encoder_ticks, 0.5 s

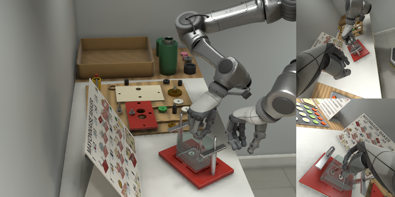R joints 59 50 -80 124 24 -81 92, 604 -121 125, 6 -2 -100, 100 2 6, 0, tips 18 42 122, 23 60 124, 7 48 68, -11 47 60. L joints 60 45 -39 99 93 -80 -29, 653 116 248, 0 0 -100, -6 100 0, 14, tips 16 -35 134, 25 -66 135, 6 -66 135, -11 -66 131. Torso joints 813. Base. Camera 1401 765 925, -49 -72 -49, -83 56 0
2723,2622,1143,3462,2325,1122,3098,0,18,42,122,23,60,124,7,48,68,-11,47,60,2733,2557,1610,3170,3111,1133,1719,14,16,-35,134,25,-66,135,6,-66,135,-11,-66,131,813,0,0,2048

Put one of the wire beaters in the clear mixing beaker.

2717,2619,1141,3456,2318,1127,3098,0,20,49,119,22,53,121,7,48,68,-11,46,61,2733,2557,1610,3169,3111,1133,1719,14,16,-36,134,25,-66,135,6,-66,135,-11,-66,131,813,0,0,2048
